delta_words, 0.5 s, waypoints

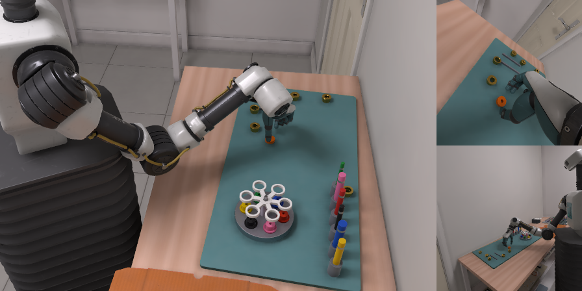R 150 918 1019, 0 100 -1, 30 0 95, 44, tips 15 17 124, 24 76 125, 6 76 125, -10 40 66, -22 39 59. Base. Camera 970, 0 69 72, 100 0 0

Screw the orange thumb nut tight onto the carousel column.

R left 1 down 5 tipaway 0 close 3t500503500i500498500m500497500r500500500l500500499 B500500500
